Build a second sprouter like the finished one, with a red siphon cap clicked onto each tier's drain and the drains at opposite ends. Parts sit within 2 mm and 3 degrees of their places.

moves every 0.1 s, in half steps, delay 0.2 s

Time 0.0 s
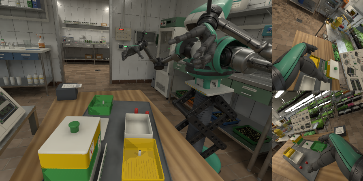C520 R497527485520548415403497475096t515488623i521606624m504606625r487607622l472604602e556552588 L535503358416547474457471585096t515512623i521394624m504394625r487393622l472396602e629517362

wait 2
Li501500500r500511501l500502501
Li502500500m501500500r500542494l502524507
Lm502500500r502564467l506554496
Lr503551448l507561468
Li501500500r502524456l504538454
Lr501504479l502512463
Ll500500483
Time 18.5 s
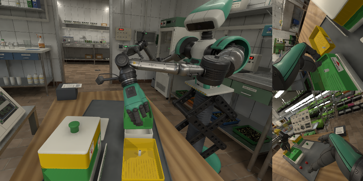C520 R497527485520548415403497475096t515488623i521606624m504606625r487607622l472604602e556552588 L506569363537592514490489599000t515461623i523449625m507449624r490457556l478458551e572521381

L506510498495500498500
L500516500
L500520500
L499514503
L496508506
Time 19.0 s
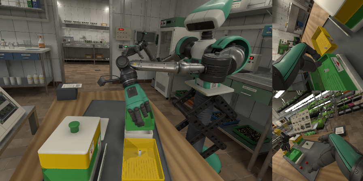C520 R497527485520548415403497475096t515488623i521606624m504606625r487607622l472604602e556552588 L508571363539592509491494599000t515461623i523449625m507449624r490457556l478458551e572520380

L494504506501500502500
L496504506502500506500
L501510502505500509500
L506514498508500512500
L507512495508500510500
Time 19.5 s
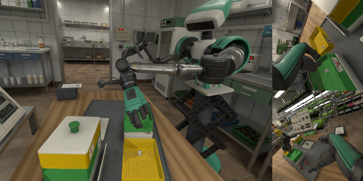C520 R497527485520548415403497475096t515488623i521606624m504606625r487607622l472604602e556552588 L506573364535593510491493599000t515461623i523449625m507449624r490457556l478458551e572521380

L505506496507500508500
L504504499
L504502499
hold
hold
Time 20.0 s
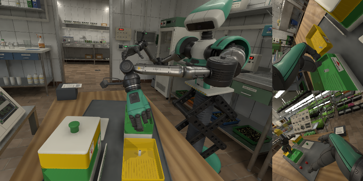C520 R497527485520548415403497475096t515488623i521606624m504606625r487607622l472604602e556552588 L507575364530594514492488599000t515461623i523449625m507449624r490457556l478458551e576522377

L502496499
L502492499
L502484499
L500478500
L500480500
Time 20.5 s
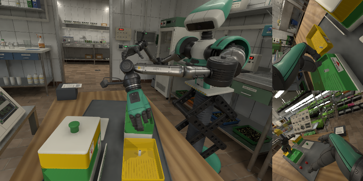C520 R497527485520548415403497475096t515488623i521606624m504606625r487607622l472604602e556552588 L508574363530594514492488599000t515461623i523449625m507449624r490457556l478458551e576521377

L500486500
L500492500
hold
hold
L501492502497500503500
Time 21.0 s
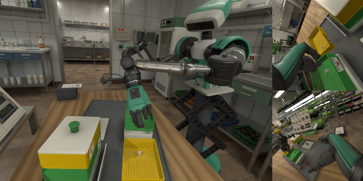C520 R497527485520548415403497475096t515488623i521606624m504606625r487607622l472604602e556552588 L508571363530594514492488599000t515461623i523449625m507449624r490457556l478458551e576521377

L499488503494500506500
L499482503490500508500
L501482502490500508500
L501492502492500507500
L500506500495500504500
L500516500
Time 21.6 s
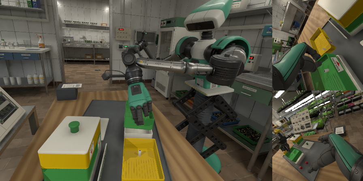C520 R497527485520548415403497475096t515488623i521606624m504606625r487607622l472604602e556552588 L507568364525597507492494600000t515461623i523449625m507449624r490457556l478458551e578520375

L501516502
L503512503
L506508506
L506504506501500497500t507459475i494522488m497515492
L504506505504500494500
